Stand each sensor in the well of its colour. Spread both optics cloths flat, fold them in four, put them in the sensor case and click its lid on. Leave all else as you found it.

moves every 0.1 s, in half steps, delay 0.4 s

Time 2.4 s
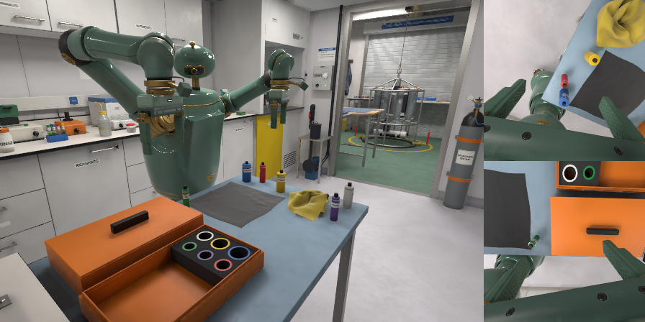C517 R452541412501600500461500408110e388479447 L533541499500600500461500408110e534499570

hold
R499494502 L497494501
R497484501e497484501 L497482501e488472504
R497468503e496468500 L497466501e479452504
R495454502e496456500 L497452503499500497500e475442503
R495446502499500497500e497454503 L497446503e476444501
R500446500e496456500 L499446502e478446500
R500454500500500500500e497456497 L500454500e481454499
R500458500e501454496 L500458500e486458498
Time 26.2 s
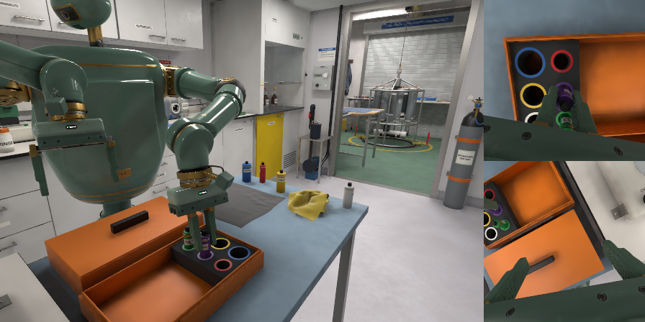C517 R421551372521594473420500440110e349474360 L481584370513598484420500440021e490510447

L501500503500500500510
L499500502500500500508
hold
hold
L500486500
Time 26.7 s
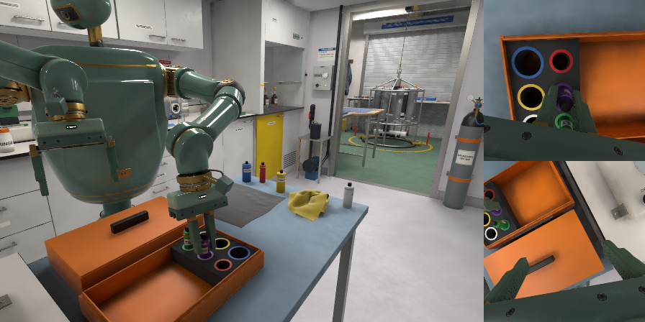C517 R421551372521594473420500440110e349474360 L481585370513598483420500440022e490512447

L502464501
L503440508499500502529
L508422518
L518430540502500501500
L534462570504500501500
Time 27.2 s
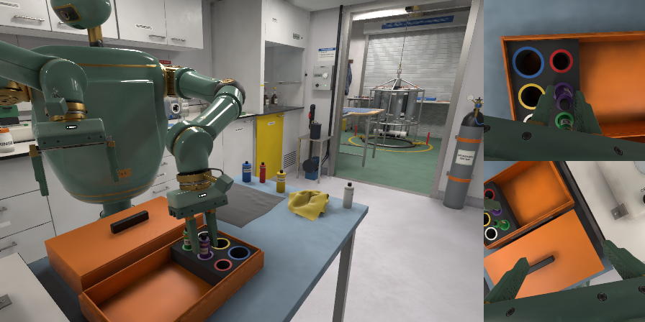C517 R421551372521594473420500440110e349474360 L481583370513598483420500440029e490511447

L547490592505500504500
L550500600505500504500
L550500602507500505500
L548500601507500503500e544488589
L548500601507500503500e538488593
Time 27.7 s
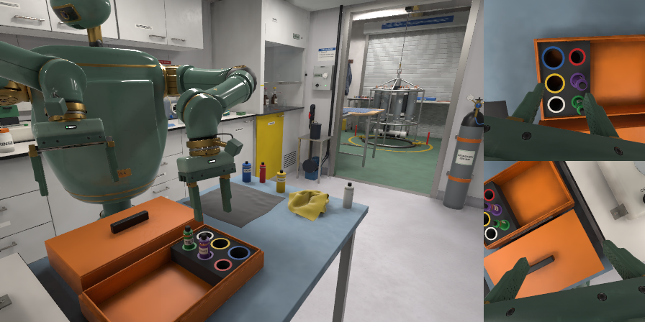C517 R421551372521594473420500440110e349474360 L486569381512598484420500440058e499502455

L548502599505500504500
L550502600505500504500
L550502602507500505500
L550500602507500503500
L548502601507500503500
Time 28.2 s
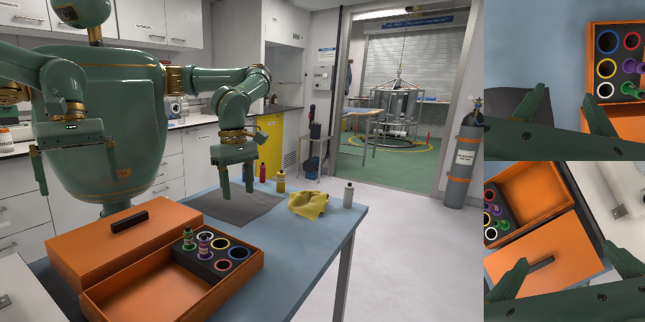C517 R421551372521594473420500440110e349474360 L499569406509599488420500440058e512500478

L548502601
L550502602505498504500
L550500602507498505500
L548500599507500503500
L549500597506500502500
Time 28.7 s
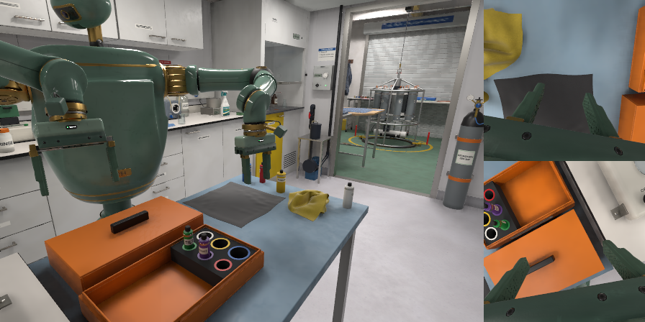C517 R421551373521594473420500440110e349474360 L511569432505600492420499441058e516500504

L548500599505500504500
L548500599505500504500
L545500596506500502500
L538500582506500502500
L529500561
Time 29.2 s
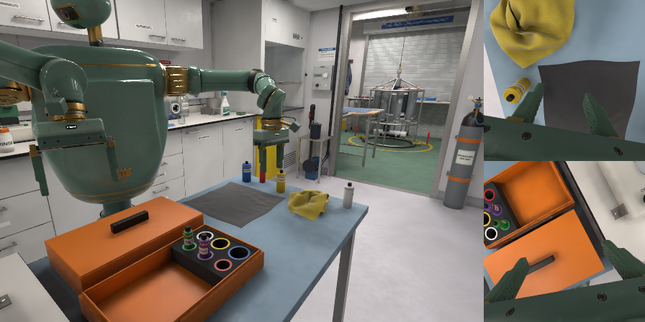C517 R421551372521594473420500440110e349474360 L524570458502600496420499440058e513502528

L519500538504500501500
hold
hold
hold
hold
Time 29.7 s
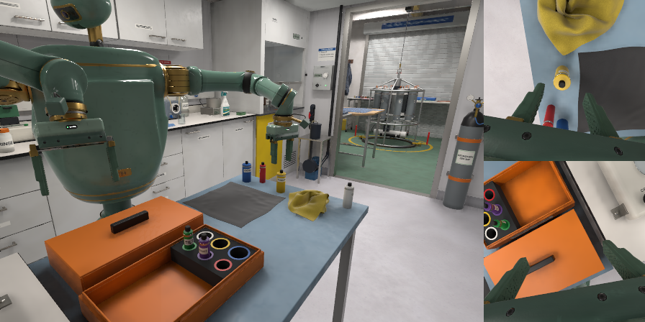C517 R421551373521594473420500440110e349474360 L534570478500600499420499440058e506502543

L500520500
L499542497
L498556495
L498558495501500498500
L497554497
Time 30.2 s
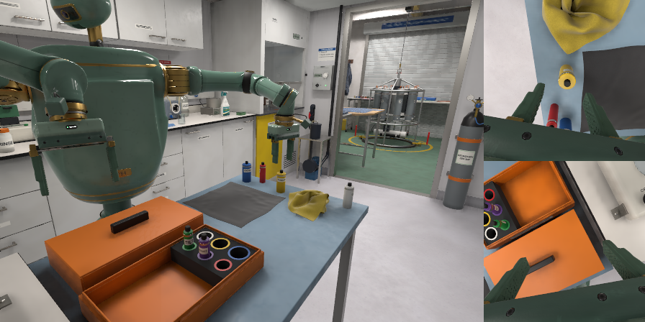C517 R421551373521594473420500440110e349474360 L535570479499600500420499440058e506502544

L497546497
L498526499
L500508500
hold
hold
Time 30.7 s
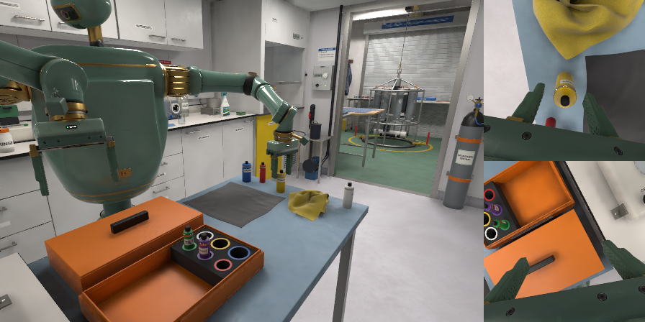C517 R421551373521594473420500440110e349474360 L534584478500600501420500440058e508504540

L500498500498500499468
hold
L498500499500500500500
hold
hold
hold
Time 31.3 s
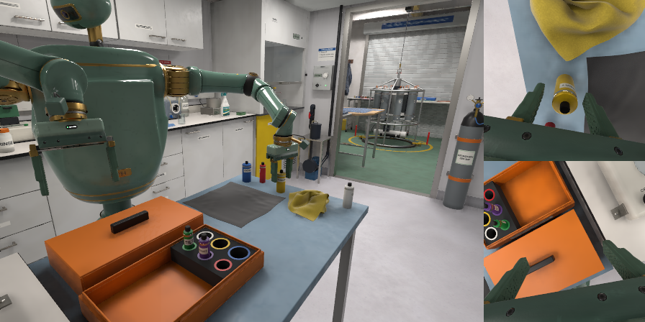C517 R421551373521594473420500440110e349474360 L534587478500600500420500440051e508505539

L500474500
L500448500
L496420494
L490410481
L475432449500502500500
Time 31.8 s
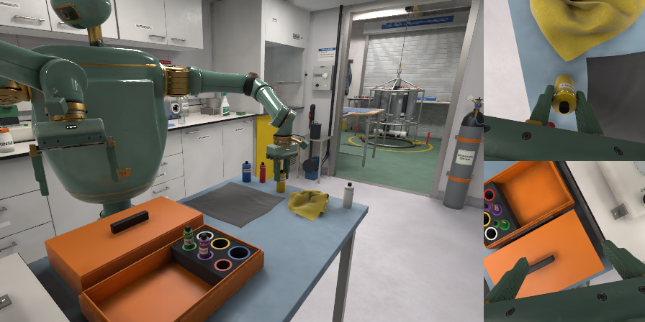C517 R421551373521594473420500440110e349474360 L534587478500600500420500440031e508505539

L460466417502504501500e529490443
L452490399502506501500e535488419
L451496396e531488411
L449500397500504500500e526490409
L448498399498506499500e520494407
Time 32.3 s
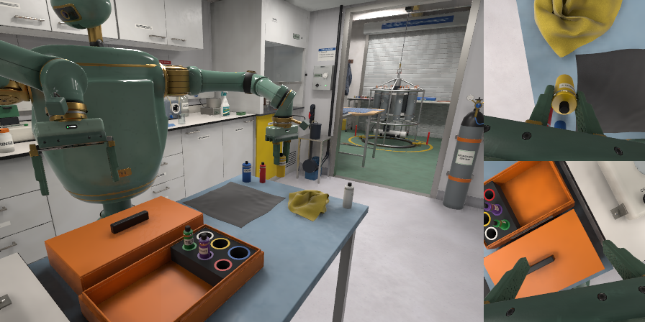C517 R421551373521594473420500440110e349473360 L532569473500600499420500441031e508503540

L450498398497506501500e514494406
L450498398497504501500e507494402
L450498398498504499500
L450498400498504499500
L450498400497506501500
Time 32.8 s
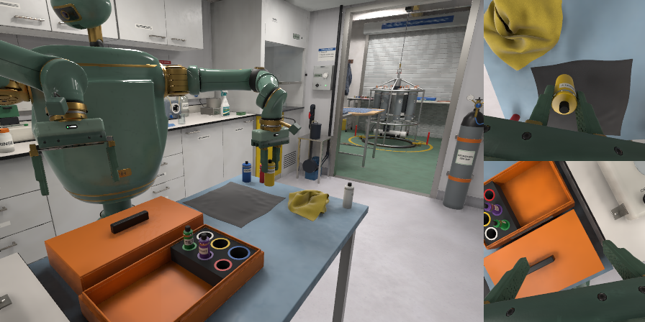C517 R421551373521594473420500440110e349474360 L519568447501600501417501444031e515500517

L450498398
L450500398500504500500
L450500398498506499500
L449498397498506499500
L450498400498504499500
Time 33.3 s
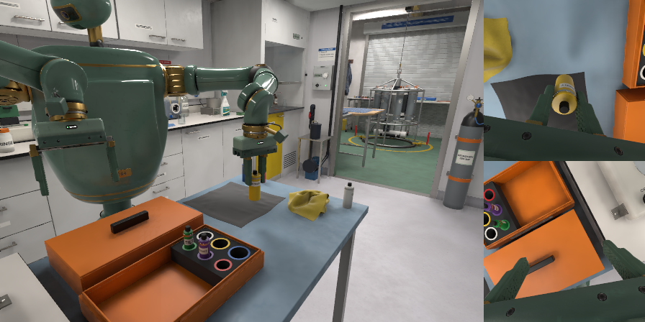C517 R421551373521594473420500440110e349474360 L507568420500600500415500448031e515499490

L453502403498504499500
L459506414498504499500
L472520441
L486532471497502501500
L497524490
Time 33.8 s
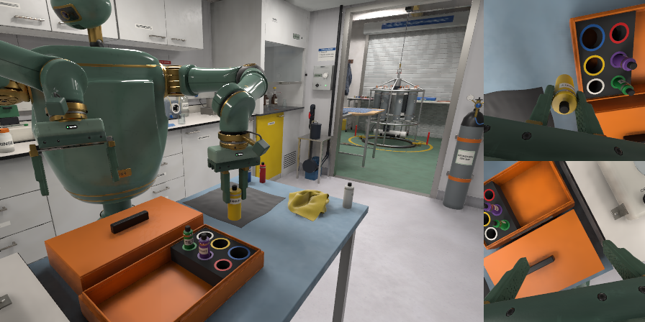C517 R421551373521594473420500440110e349474360 L494568393500600501413500451031e504500463

hold
hold
hold
L501506507
L502512512
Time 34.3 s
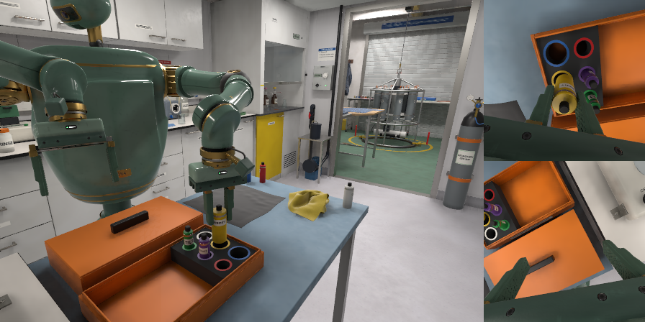C517 R421551372521594473420500440110e349474360 L488574380499600500412499453031e494505451

L503516510
L500516504
L499520502
L498526499
L500530500
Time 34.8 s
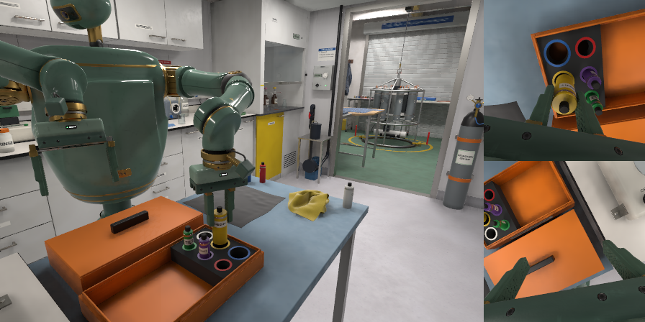C517 R421551372521594473420500440110e349474360 L488575381500600500411499454031e495506451

L499530502
L499522502
L499514502
hold
hold
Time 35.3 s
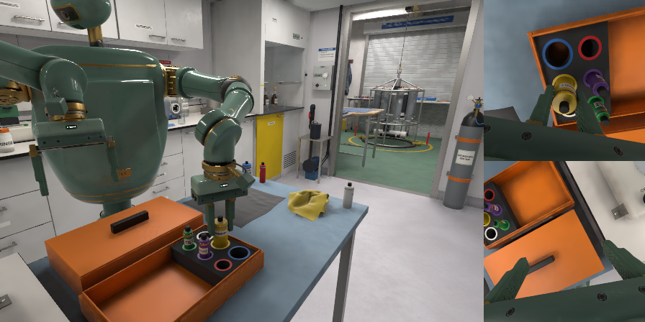C517 R421551372521594473420500440110e349474360 L488581381499600500412499453031e494510451

hold
L500500500500500500510
L500500500500500500508
hold
hold
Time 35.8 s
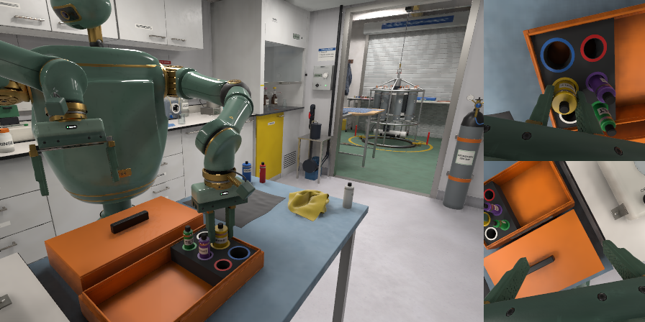C517 R421551373521594473420500440110e349474360 L488585382500600500412499453031e494512451

L499484502
L499460502
L507436505498500499515e514456508
L520422515499500497500
L544434531497500497500
L571466548493500497500
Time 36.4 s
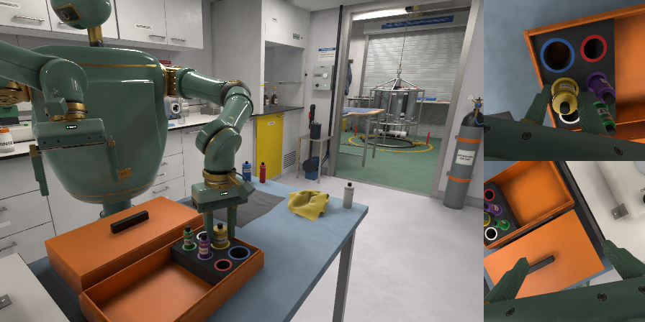C517 R421551372521594473420500440110e349474360 L488584382500600500411500453039e494512451

L592490561491500496500
L596500567490500494500
L592500565490500494500
L594500566490500494500
L595500564491500494500
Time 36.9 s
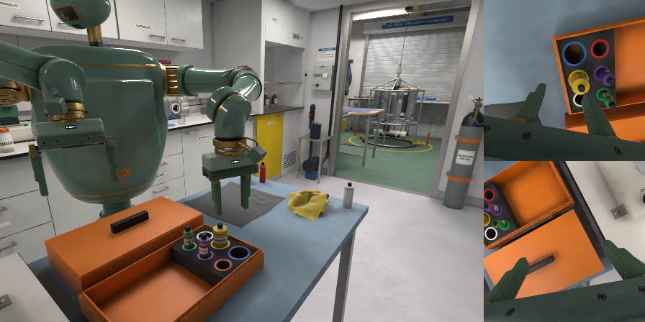C517 R421551372521594473420500440110e349474360 L497570387502600496411500454054e502502460

L595500564491500494500
L595500564490500494500
L593500563489500496500e514502568
L592500565489500496500
L593498563490500494500
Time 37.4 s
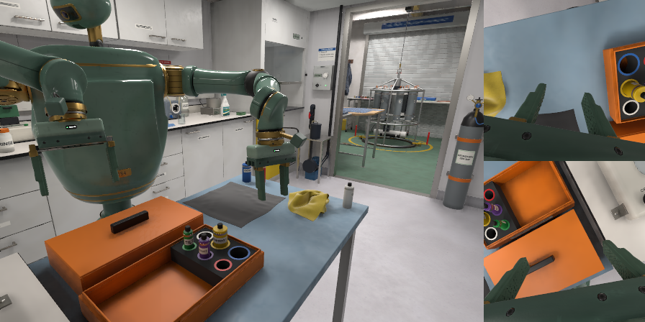C517 R421551373521594473420500440110e349474360 L521570404507599487411500454054e513504482

L594500566490500494500
L595500564490498494500
L595500564490498494500
L595498564490500494500
L591498563490500494500
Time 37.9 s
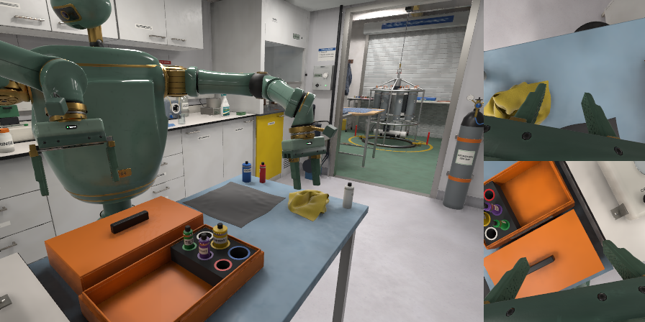C517 R421551373521594473420500440110e349474360 L546570421511597478411500454054e516505500

L589498562490500494500
L577500555491500494500
L559500541493500495500
L537500526
L515500510499498497500
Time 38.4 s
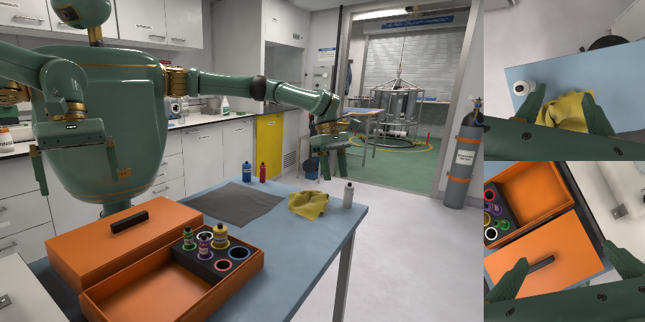C517 R421551373521594473420500440110e349474360 L571570438516594469411500454054e516508509

L502498501
hold
hold
L501518498
L501540496e500510485
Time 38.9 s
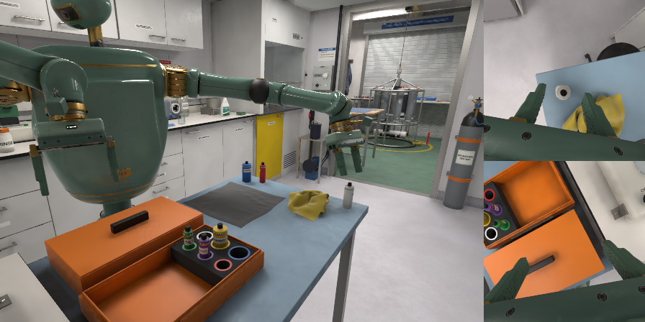C517 R421551373521594473420500440110e349474360 L584570447519591464411500454054e516510508

L500556494
L500556496
L499552497
L501542498
L501526498
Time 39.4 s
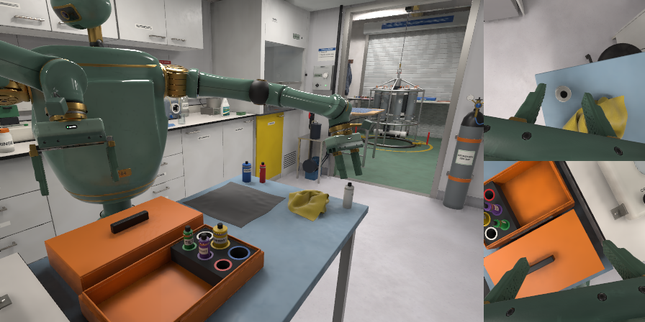C517 R421551373521594473420500440110e349474360 L584574447519591464412500453054e516511507

hold
hold
L499498502500500500468
hold
hold
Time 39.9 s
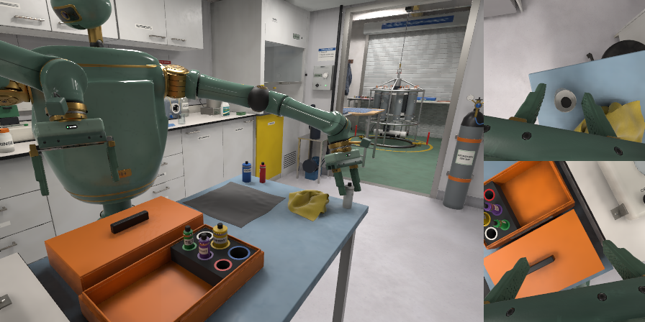C517 R421551373521594473420500440110e349474360 L585586446519591464412500453054e515517502

hold
hold
L500498500500500500494
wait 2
L497476501
L498448499
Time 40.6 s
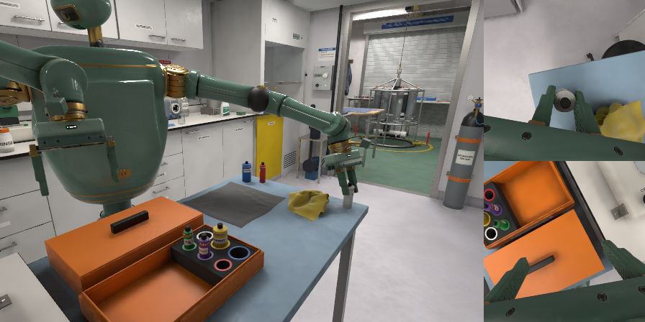C517 R421551373521594473420500440110e349474360 L585586446519591464412500453027e515517502

L500418500
L498402499
L493394497
L482400491
L452432474e501464529
L422466458
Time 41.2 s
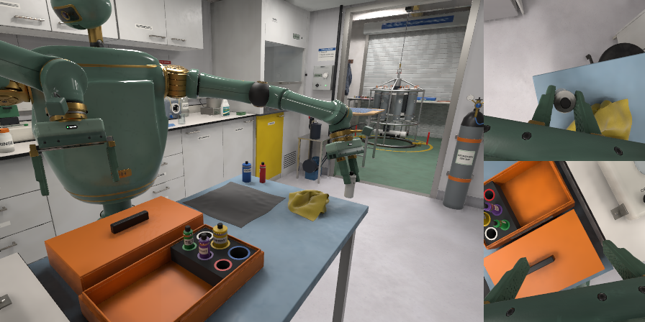C517 R421551373521594473420500440110e349474360 L585574445519591464412500453027e515513505

L406488449
L403496446
L401500445
L401500445
L402498448
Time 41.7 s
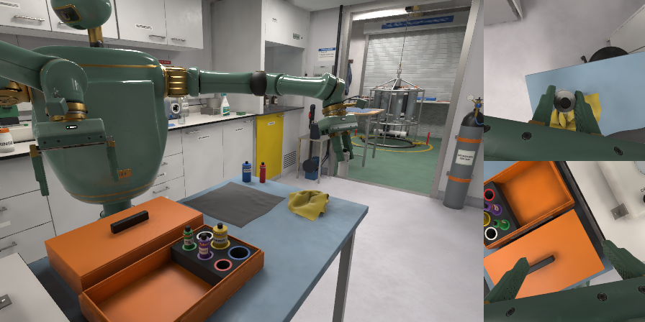C517 R421551373521594473420500440110e349474360 L573557439520591464412501453027e516503513

L402498448
L402500448e502492473
L401500445e502488462
L403498446
L402498448
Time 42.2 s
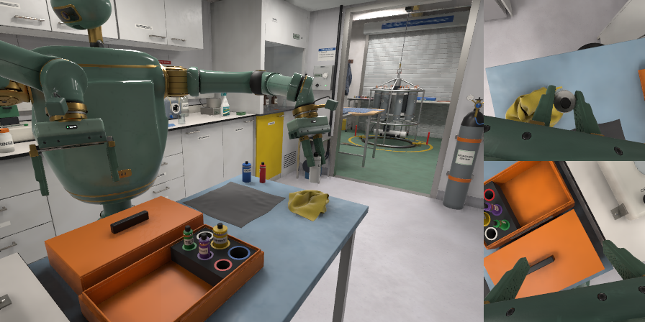C517 R421551373521594473420500440110e349474360 L548557425520591464412501453027e516503514

L404500449
L402498448499502502500
L403498446
L404498449
L404498449
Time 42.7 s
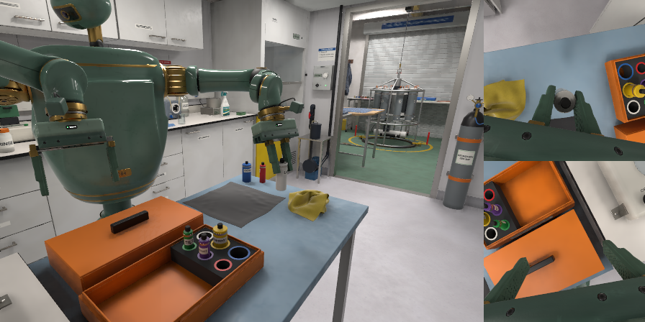C517 R421551373521594473420500440110e349474360 L523557411519591464412500453027e516501504

L402498448
L404498449
L410502451e469488421
L425516461
L447532472
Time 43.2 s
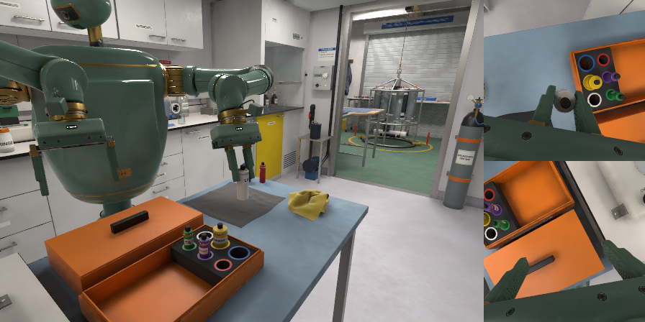C517 R421551373521594473420500440110e349474360 L498557397519591464411500454027e514500486

L473548487
L491558496
L499556502
L499546502
L499526502
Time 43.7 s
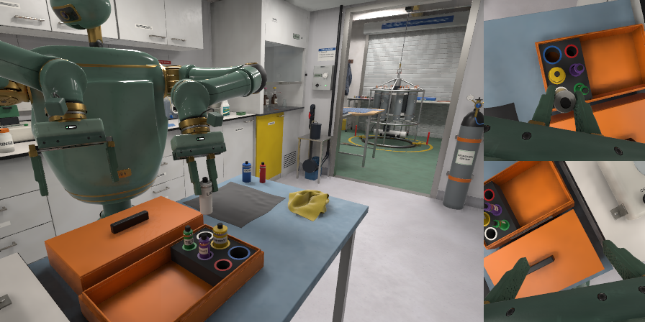C517 R421551372521594473420500440110e349474360 L480562386519592464411500454027e507499468

hold
hold
hold
L499504504
L497512507
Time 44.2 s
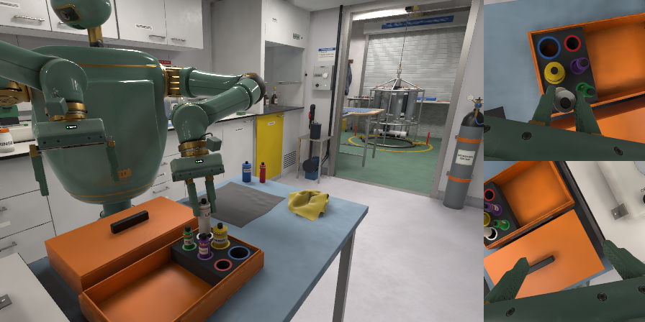C517 R421551372521594473420500440110e349474360 L479573386519591464411500454027e506507466

L497516507
L499516504
L497522501
L498526499
L500530500498500499500
L499530502
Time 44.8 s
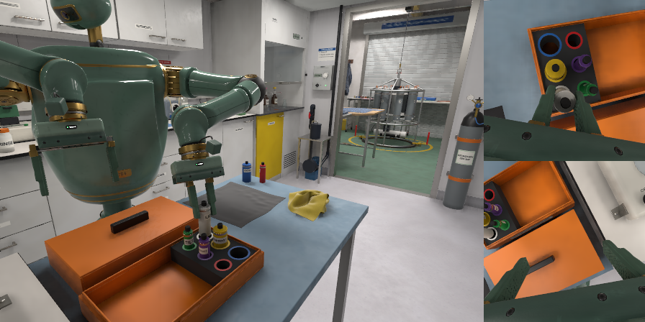C517 R421551373521594473420500440110e349474360 L479575387519591464411500454027e506508466

L499522502
L500514500
hold
L499502502
hold
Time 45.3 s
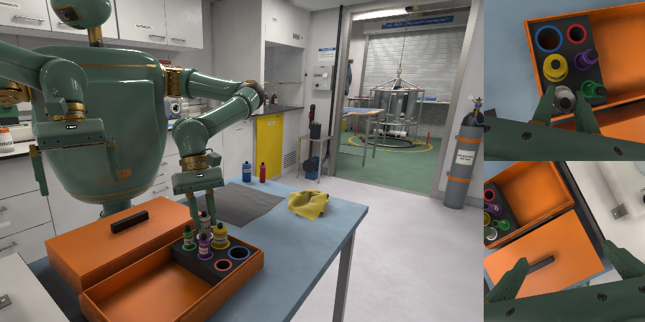C517 R421551372521594473420500440110e349474360 L479582387519591464411500454027e505513466

hold
L500498500500500500510
L500498500500500500508
hold
hold
L499486502
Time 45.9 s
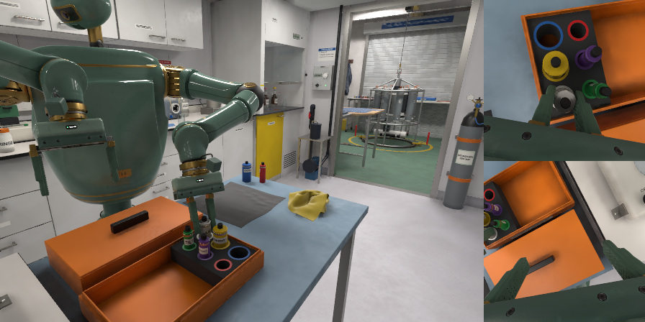C517 R421551373521594473420500440110e349474360 L479584387519591463411500454027e505514466

L499466502
L501440507500500500527
L504422517502500501500
L511430541506500502500
L520462575509500504500
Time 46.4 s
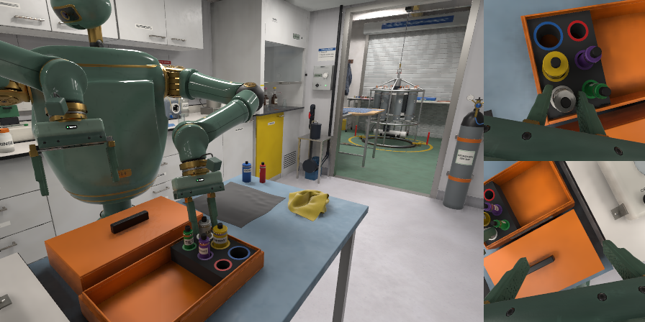C517 R421551373521594473420500440110e349474360 L479584387519591463411500454035e505514466

L527490599511500504500e530478575
L529500609513500505500
L527502610513500505500
L525504609513500505500
L528504608512500507500
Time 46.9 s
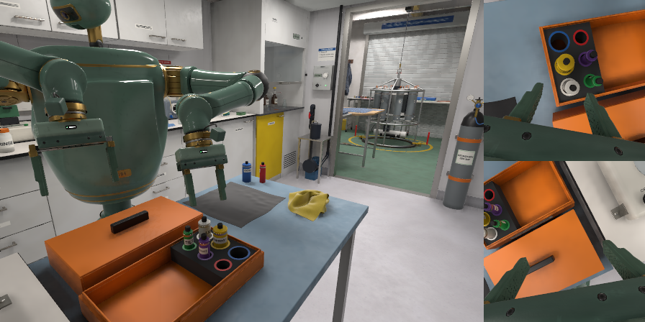C517 R421551372521594473420500440110e349474360 L481569396517592466411500454062e510504474

L528502608512498507500
L527502610513498505500
L526502612513500505500
L525502609513500505500
L525502609513500505500
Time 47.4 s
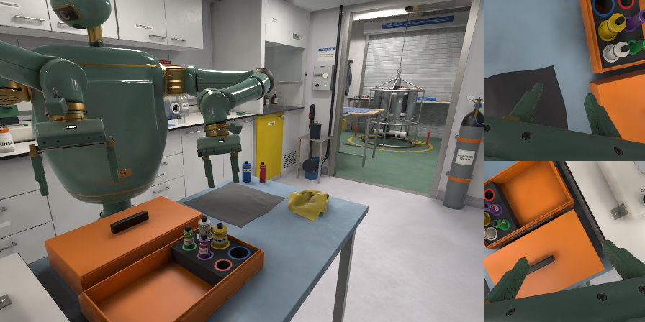C517 R421551372521594473420500440110e349474360 L488569423513596475411500454062e516502498

L524502611511500504500
L522502610509500504500
L523500608
L523500608
L521502610504500501500e418508607
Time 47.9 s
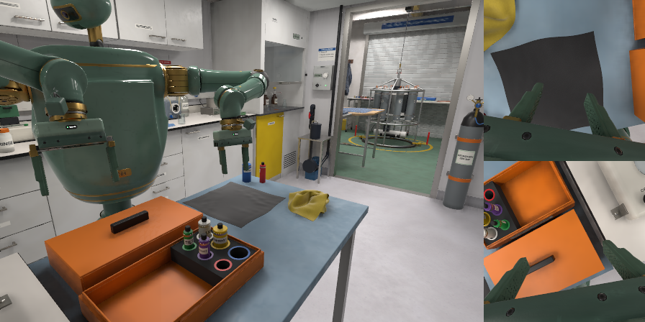C517 R421551373521594473420500440110e349474360 L495569451508598485411500454062e513502527

L521502610e411512598
L521500608504500501500e403514586
L518500604504498501500
L515502592
L513500570504500500500
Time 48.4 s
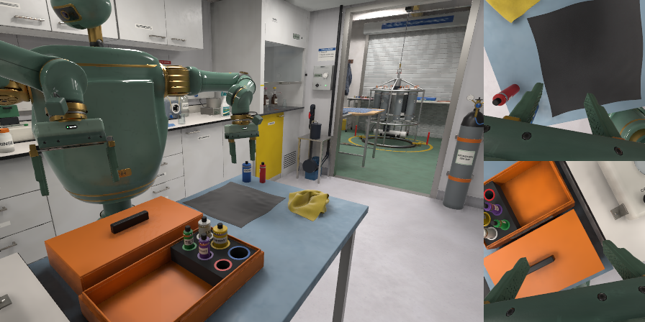C517 R421551373521594473420500440110e349474360 L501569479506599488411500454062e497504556

L508500544
hold
L500500504
hold
hold
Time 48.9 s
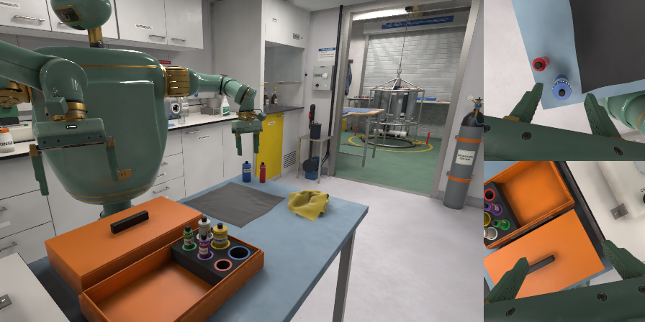C517 R421551373521594473420500440110e348474360 L505570503505599490412500453062e474505574

L493520497e503510499
L488540493e505518498
L490556494
L496560499
L498556499
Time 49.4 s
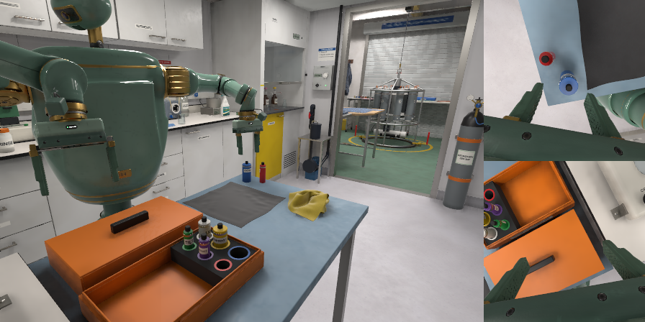C517 R421551373521594473420500440110e349474360 L505570505505599491412500453062e472505575

Re498500499 L500546500e507514494
L499528502e501514498
Le499502502
hold
hold
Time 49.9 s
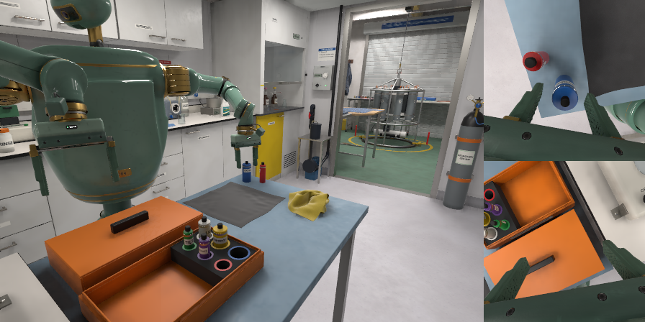C517 R421551373521594473420500440110e349474360 L503585504505600491411500453062e476508573

hold
L500500500500500500468
hold
hold
hold
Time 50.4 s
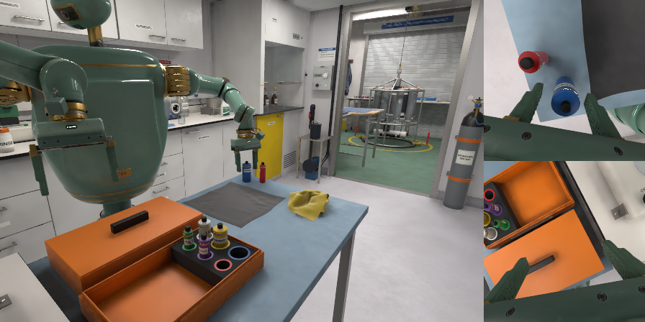C517 R421551373521594473420500440110e349474360 L504587504505599491412500453062e476509573

hold
L498498499500500500494
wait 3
L499476502
L500450500
L500422500e481488510
L499404497e483486510
